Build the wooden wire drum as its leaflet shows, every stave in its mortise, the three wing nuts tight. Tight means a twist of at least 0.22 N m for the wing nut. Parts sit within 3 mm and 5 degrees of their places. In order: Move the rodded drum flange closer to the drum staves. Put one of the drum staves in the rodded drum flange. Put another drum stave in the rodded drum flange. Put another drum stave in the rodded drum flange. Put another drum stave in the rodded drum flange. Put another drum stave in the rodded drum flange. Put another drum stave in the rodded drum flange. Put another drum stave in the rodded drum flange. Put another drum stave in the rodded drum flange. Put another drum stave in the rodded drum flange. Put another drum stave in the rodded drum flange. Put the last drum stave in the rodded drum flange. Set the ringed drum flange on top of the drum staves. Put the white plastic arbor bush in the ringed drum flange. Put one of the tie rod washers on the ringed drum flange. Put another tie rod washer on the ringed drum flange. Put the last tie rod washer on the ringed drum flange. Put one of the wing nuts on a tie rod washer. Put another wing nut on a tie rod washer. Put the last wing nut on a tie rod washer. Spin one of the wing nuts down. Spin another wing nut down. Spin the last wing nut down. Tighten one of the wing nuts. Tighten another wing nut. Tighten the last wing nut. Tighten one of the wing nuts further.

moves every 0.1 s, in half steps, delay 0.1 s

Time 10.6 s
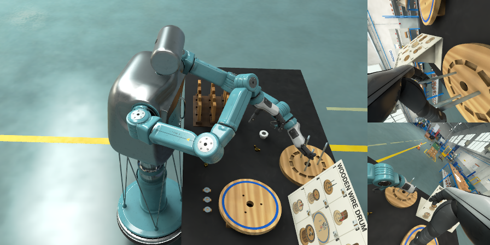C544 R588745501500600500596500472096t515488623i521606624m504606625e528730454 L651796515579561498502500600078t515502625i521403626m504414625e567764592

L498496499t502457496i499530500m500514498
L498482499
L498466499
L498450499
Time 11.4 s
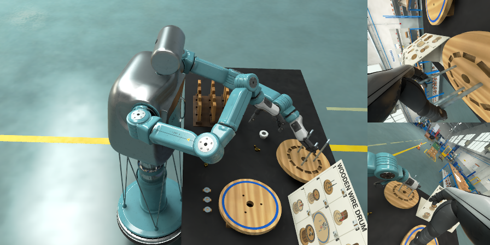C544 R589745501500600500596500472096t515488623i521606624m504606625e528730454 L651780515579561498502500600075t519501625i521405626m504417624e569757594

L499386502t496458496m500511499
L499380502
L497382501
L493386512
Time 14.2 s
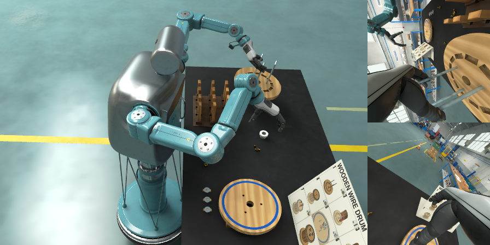C544 R589745501500600500596500472096t515488623i521606624m504606625e528730454 L607762635579561498502501600075t515501625i522405626m505416625e504729683

L459520604t500458496
L460520602
L462522599
L467524583e471522501
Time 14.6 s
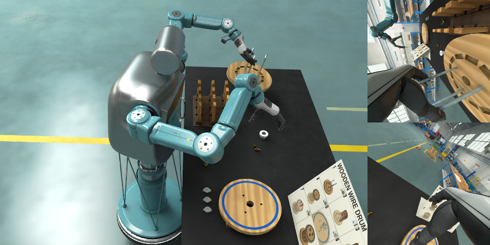C544 R588745501500600500596500472096t515488623i521606624m504606625e528730454 L599767657579561498502501600075t516501625i522405626m505416625e493731684

L474530564e480532502
L485548540e492536502
L492568521e499536502
L496576507e502540501
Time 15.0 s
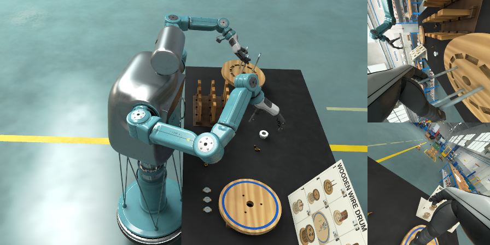C544 R588745501500600500596500472096t515488623i521606624m504606625e528730454 L596775667579561498502501600075t516501625i522405626m505416625e491736684

L496570502e500540500
L496552500t501459496e503534499
L497534498e503524499
L498522499e504516500
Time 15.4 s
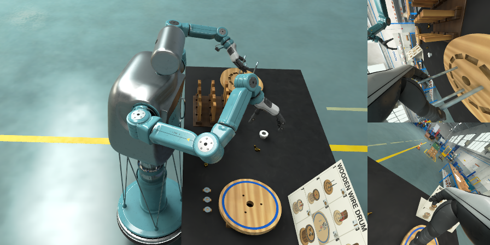C544 R589745501500600500596500472096t515488623i521606624m504606625e528731454 L595790667579561498502501600075t517501625i522405626m505416625e491745684

L498518499e504512500
hold
hold
L501496498
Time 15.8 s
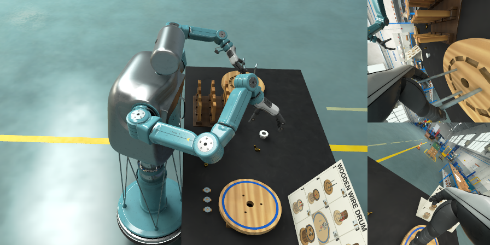C544 R589745501500600500596500472096t515488623i521606624m504606625e528730454 L595793667579561498502500600074t517501625i522405626m505417625e491747684

L498498499
hold
L500502500
L500510500
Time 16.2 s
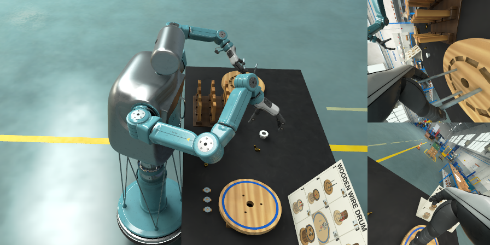C544 R588745501500600500596500472096t515488623i521606624m504606625e528730454 L595793667579561498502500600074t517501625i522405626m505417625e492747684

L500512500e504510498
L500506500e503510499
Lm499510499
L498498499
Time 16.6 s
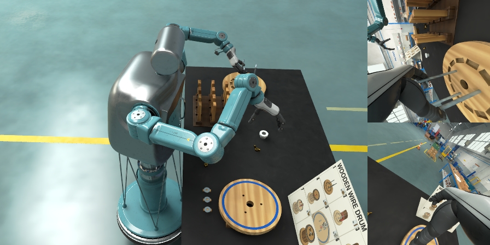C544 R588745501500600500596500472096t515488623i521606624m504606625e528730454 L595795667579561498502500600074t517501625i522405626m505417625e492749683

hold
L500500500t499469499i498521501m500507500
Lt499489501i499507501m500503500
Lt500501500i500499500m501500500
Lt500501500i500499500m500499500
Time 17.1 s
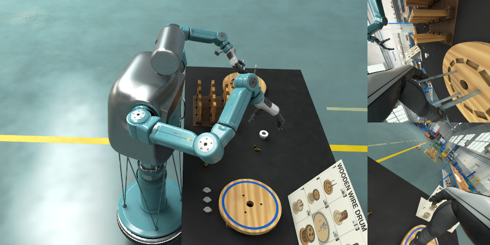C544 R588745501500600500596500472096t515488623i521606624m504606625e528730454 L595795667579561498502500600077t517503625i522403625m505417625e492749683

Lt500501500i500499500m500498500
L498500499t499501501i500499501m500498500
Lt499504500i500498501m500493500
Lt498508498i499494499m500482500
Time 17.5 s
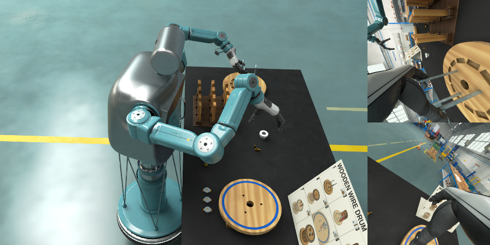C544 R588745501500600500596500472096t515488623i521606624m504606625e528730454 L595795667579561498502500600085t517507625i522400626m505413625e492749683

Lt498508498i499493498m500481500
Lt499505498i499494497
Lt500501500i500498499m499495500
hold
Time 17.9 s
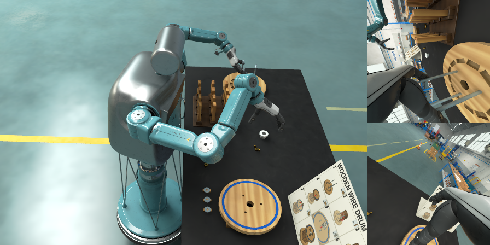C544 R588745501500600500596500472096t515488623i521606624m504606625e528730454 L595795667579561498502500600096t515513622i521395624m505395625e492749683

Li500499500
Li500498499
hold
hold
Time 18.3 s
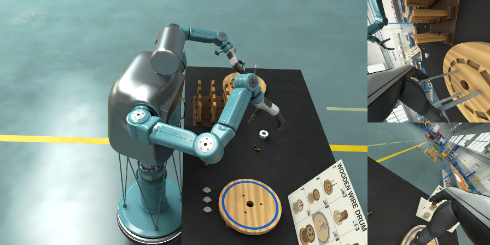C544 R588745501500600500596500472096t515488623i521606624m504606625e528730454 L595795667579561498502500600096t516513623i521395624m504394626e492749683

L500496500
L500476500
L500454500
L500438500499498506500
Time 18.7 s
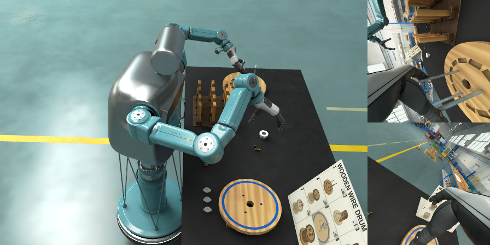C544 R588745501500600500596500472096t515488623i521606624m504606625e528730454 L595792667579561498502500600096t516513623i521394624m504394626e492748684

L501434498497494512500
L503446499496488521500
L506462499494484529500
L506474499491484534500
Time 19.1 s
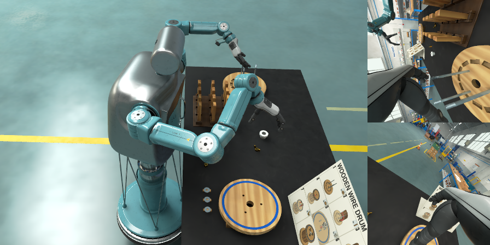C544 R588745501500600500596500472096t515488623i521606624m504606625e528730454 L595780667571570501496502600096t516513623i521394624m504394626e492743684

L506480499491482534500
L506482499492482535500
L504482500492482535500
L504484500492482535500
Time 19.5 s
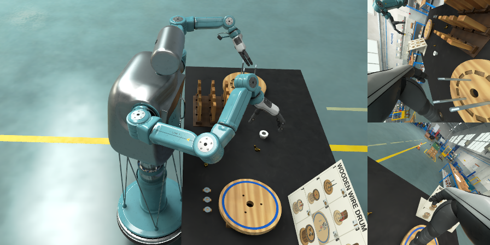C544 R588745501500600500596500472096t515488623i521606624m504606625e528730454 L595776667548587504481506598096t516513623i521394624m504394626e501738684

L504486500492482535500
L507486500492482535500
L507484500492482532500
L506484499492480532500
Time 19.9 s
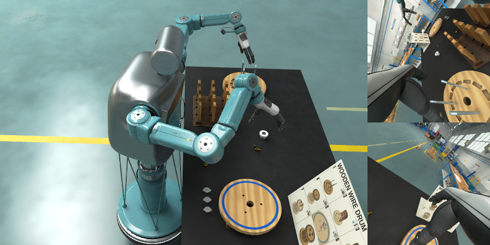C544 R588745501500600500596500472096t515488623i521606624m504606625e528730454 L596774667527596504468505595096t516513623i521394624m504394626e507737683

L504486500493482534500
L504488500494484532500
L504490500493486526500
L503494499496492514500
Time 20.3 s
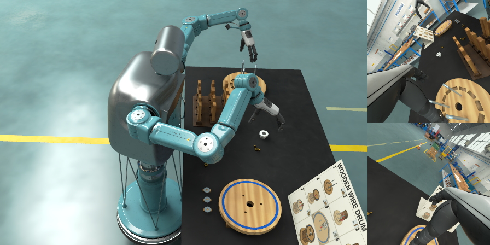C544 R588745501500600500596500472096t515488623i521606624m504606625e528730454 L596771667504600501456501590096t516513623i521394624m504394626e517737681

L500498500500498504500
hold
hold
L502500501500500500500
hold
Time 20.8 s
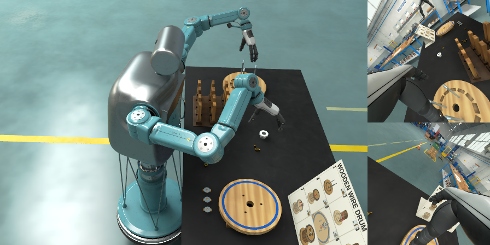C544 R588745501500600500596500472096t515488623i521606624m504606625e528730454 L596770667500600500454500589096t516513623i521394624m504394626e520738681

hold
B498501499
B495505496
L498500499 B490511492
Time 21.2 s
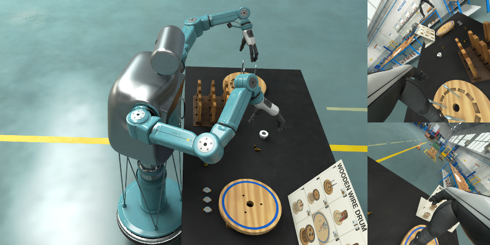C544 R588745501500600500596500472096t515488623i521606624m504606625e527730455 L596770667500600500454500589096t516513623i521394624m504394626e520738681

B485517488
B479523484
B475528480
B471533476
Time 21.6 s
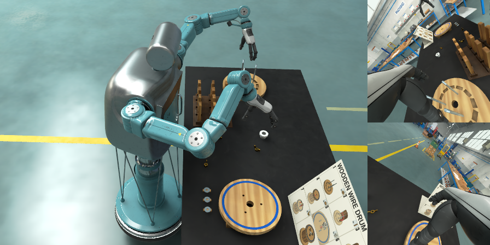C544 R579745507500600500594500467096t515488623i521606624m504606625e516730464 L595770672500600500459500591096t516513623i521394624m504394626e520738690

B467537473
B463541470
B461544467
B459547465
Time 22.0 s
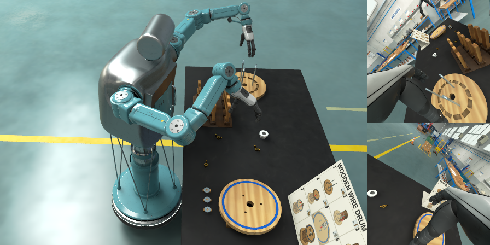C544 R564745518500600500591500459096t515488623i521606624m504606625e498730481 L595770682500600500467500594096t516513623i521394624m504394626e522738706

B456550464
B455552463
B454553462
B454553462
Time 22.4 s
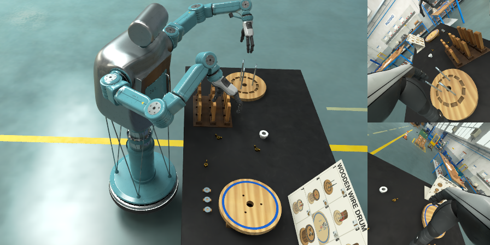C544 R548744535500600500586500449096t515488623i521606624m504606625e477730505 L597770694500600500478500598096t516513623i521394624m504394626e527738726

B454552462
B455551463
B456550464
B458548465
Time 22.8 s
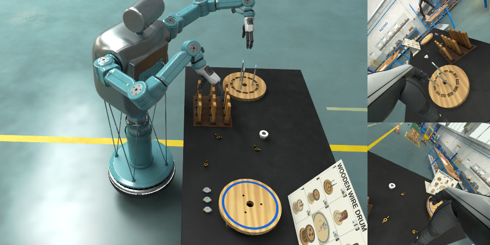C544 R534745551500600500580500440096t515488623i521606624m504606625e463731525 L599770704500600500488500599096t516513623i521394624m504394626e532738741

B461545467
B464541470
B467537473
B471533476
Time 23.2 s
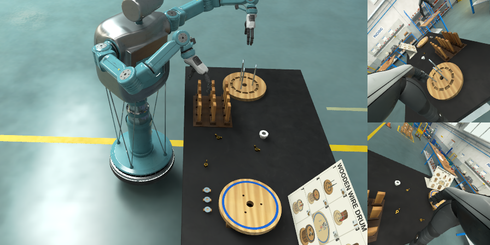C544 R523745568500600500574500433096t515488623i521606624m504606625e449730550 L603770714500600500498500600096t516513623i521394624m504394626e540738757

B475528480
B479522484
B484517487
B490511491
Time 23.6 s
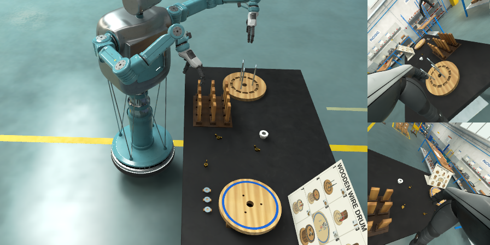C544 R517745578500600500570500428096t515488623i521606624m504606625e442730566 L605770719500600500504500600096t516513623i521394624m504394626e545738768

L501500498 B495506496
hold
hold
hold
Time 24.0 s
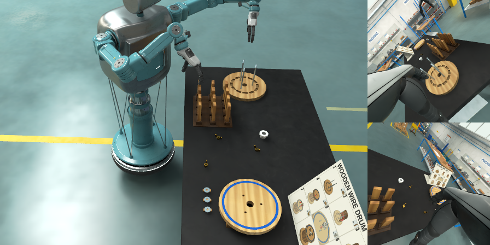C544 R516745580500600500569500428096t515488623i521606624m504606625e440730570 L606770720500600500505500600096t516513623i521394624m504394626e547738770

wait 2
Lm500502500
Li498500500m500519498
Li496500500m501549483
Li495500500m502556459
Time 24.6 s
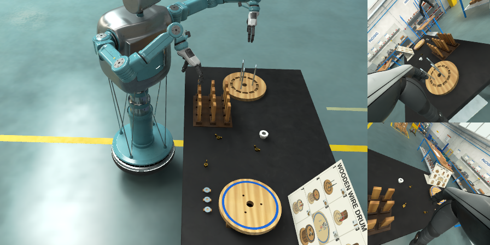C544 R516745580500600500569500428096t515488623i521606624m504606625e440730570 L606770720500600500505500600096t516513623i520394624m504408625e547738770

Lm502537454
hold
hold
Lm500501496
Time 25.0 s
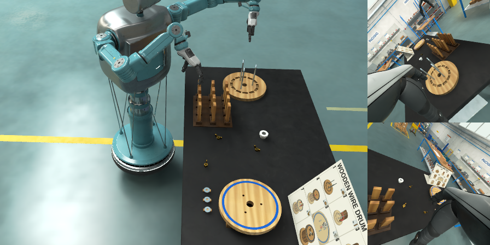C544 R516745580500600500569500428096t515488623i521606624m504606625e440730570 L606770720500600500505500600072t516513623i516394624m506456577e547738770

Lt500499500i500501500
R486502496 L493496489500504500500t499494502i499506502
R464508490e462496481 L483488471500512500500t499489501i499511501
R439514481e429484470 L469488448500524500500t500485501i500515501
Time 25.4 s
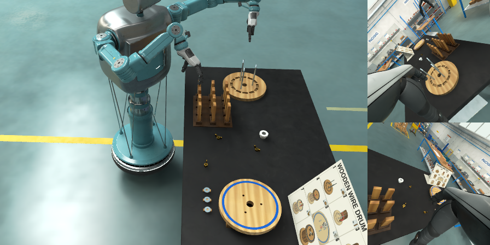C544 R514745580500600500569500428096t515488623i521606624m504606625e437730569 L605770719500600500507500600067t515509624i515398625m506457575e548738770

R420516474e399474466 L458498427500532500500t500488500i500512500
R406520473e390482469 L451508416500538500500t500490500i500511500
R400522471e391506475 L449514412500540500500t500488500i500512500
R399524470 L449516412500540500500t500487500i500512500
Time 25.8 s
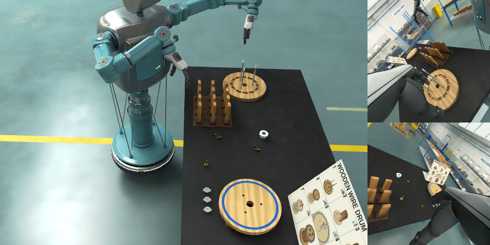C544 R500748575501600500569499428096t515488623i521606624m504606625e421727564 L598769706500600500527500596045t515495625i515413625m506457575e551738766

R400522468 L450516410500538500500t500489500i500512500
R397522469 L449516412499538502500t500491500i500505500
R397522469 L449516412499538502500t500492500i500505500
R399522470 L449516412500540500500t500498499i500506499
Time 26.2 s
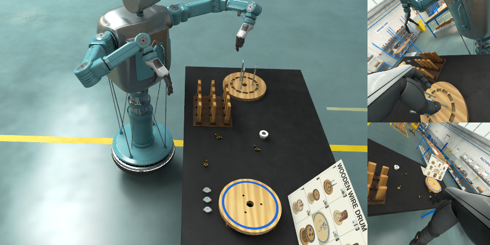C544 R478753569501600500569499428096t515488623i521606624m504606625e398732561 L587773687500600500553500585024t515481625i515427626m506457574e557740757

R399522470 L449516412500540500500t501486496i502520495m500500497
R400522468 L449516412500538500500t500498500i500502500m500499500
R400522468 L449516412500538500500t501488498i501508498m500500499
R399522470 L449516412500540500500t500505502i499492502m500500502e520504414
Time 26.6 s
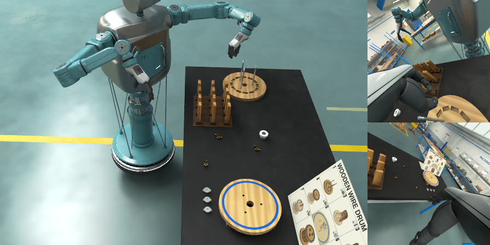C544 R457758563500600500569500428096t515488623i521606624m504606625e373736567 L576776669500600500574500567007t515471623i516440623m506457573e563743742

R399522470 L449516412500538500500m500500501e516504406
R400520471 L450514410500538500500e509508402
R405520472 L449516412499538502500e502508398
R420518477 L450518413500540500500
